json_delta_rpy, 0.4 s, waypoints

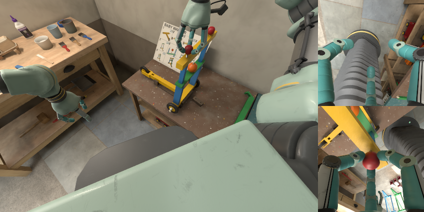R 446 -290 459, -1 0 -100, -82 58 0, 26, tips 0 -21 146, 18 10 146, -18 11 146. L 453 218 241, 0 0 -100, 94 -33 0, 70, tips 0 43 147, 37 -21 146, -36 -21 147. Base. Camera 90 -25 741, 48 -19 -86, -37 -93 0

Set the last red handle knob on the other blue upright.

{"right": {"position": {"x": 0.7, "y": -0.2, "z": -12.7}, "grip": 0.08, "thumb": {"thumb_x": 0.0, "thumb_y": 7.6, "thumb_z": -3.3}, "index": {"index_x": -11.1, "index_y": -5.1, "index_z": -5.0}, "middle": {"middle_x": 10.4, "middle_y": -4.4, "middle_z": -4.7}}, "left": {"position": {"x": -0.1, "y": -0.2, "z": 0.1}, "rotation": {"roll": 0.0, "pitch": -0.1, "yaw": 0.0}, "thumb": {"thumb_x": 0.0, "thumb_y": 0.3, "thumb_z": 0.0}, "index": {"index_x": 0.1, "index_y": 0.1, "index_z": -0.1}, "middle": {"middle_x": -0.3, "middle_y": -0.1, "middle_z": 0.0}}, "base": {"forward": 0.1, "left": -0.1, "turn_left": 0.0}}
